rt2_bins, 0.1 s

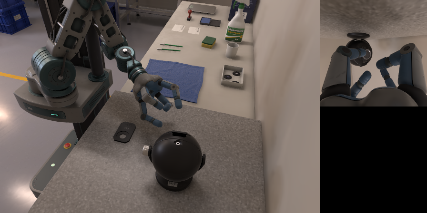R 174 533 100, 60 76 -25, -44 57 69, 63, tips 0 -41 157, 21 0 124, 0 41 157, -21 0 124. Camera 687 641 594, -72 -19 -66, -28 96 3

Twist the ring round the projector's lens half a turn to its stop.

1 128 128 128 128 128 128 155 128 128 128 128 128 128 128 128 128 128 128 128
